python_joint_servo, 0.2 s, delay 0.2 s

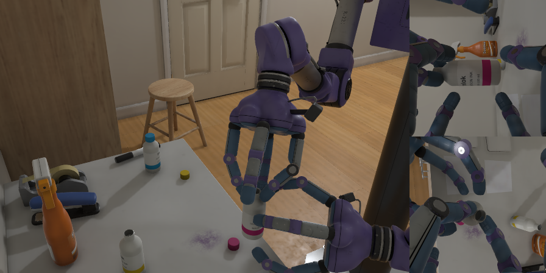R joints 36 -8 90 40 -113 111, 770 -150 172, 55 19 -81, 34 -94 1, 13, tips 0 -16 178, 116 0 177, 0 17 179, -116 0 177. L joints 37 -11 46 103 -74 -30, 765 -125 105, 34 -94 -3, -67 -22 -71, 92, tips 0 56 179, 55 0 179, 0 -56 179, -56 0 179. Camera 1252 100 623, -68 -51 -53, -60 80 -1
right.servo_j([0.632, -0.141, 1.578, 0.701, -1.975, 1.934])
right.gripper.move(0.013)
right.move_thumb(0.000, -0.016, 0.178)
right.move_index(0.116, 0.000, 0.177)
right.move_middle(0.000, 0.017, 0.179)
right.move_ring(-0.116, 0.000, 0.177)
left.servo_j([0.649, -0.198, 0.808, 1.794, -1.285, -0.529])
left.gripper.move(0.092)
left.move_thumb(0.000, 0.056, 0.179)
left.move_index(0.055, 0.000, 0.179)
left.move_middle(0.000, -0.056, 0.179)
left.move_ring(-0.056, 0.000, 0.179)

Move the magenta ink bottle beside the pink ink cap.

right.servo_j([0.620, -0.183, 1.591, 0.665, -1.983, 1.937])
right.gripper.move(0.000)
right.move_thumb(0.000, -0.003, 0.170)
right.move_index(0.115, 0.000, 0.177)
right.move_middle(0.000, -0.004, 0.166)
right.move_ring(-0.117, 0.000, 0.176)
left.move_thumb(0.000, 0.057, 0.179)
left.move_index(0.056, 0.000, 0.178)
